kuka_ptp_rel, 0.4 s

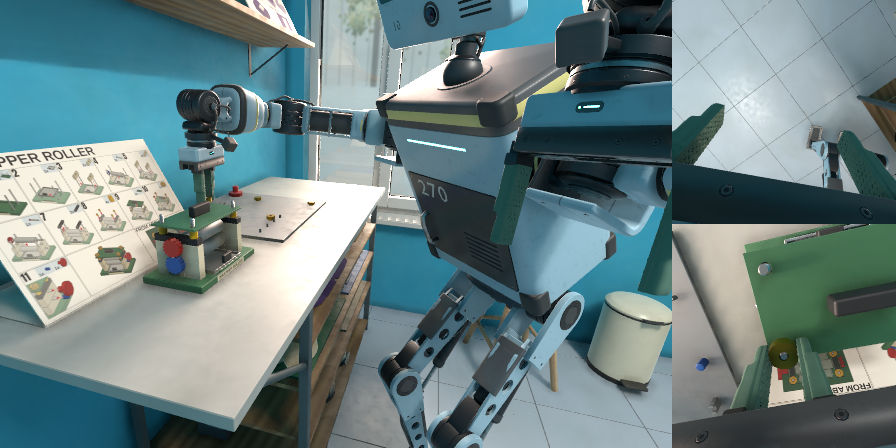R joints 122 50 -87 88 -89 95 -104, 566 -325 147, 0 -1 -100, 61 79 0, 25. L joints 141 85 -79 132 103 -109 48, 351 395 267, 19 8 -98, 1 -100 -8, 110. Torso joints 383. Base. Camera 633 557 370, -41 -86 -32, -91 41 4

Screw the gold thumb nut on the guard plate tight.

R: PTP_REL {A1 -0.39, A2 -0.17, A3 0.55, A4 -0.18, A5 -0.21, A6 0.31, A7 21.82}
R: GRIP(0.0)
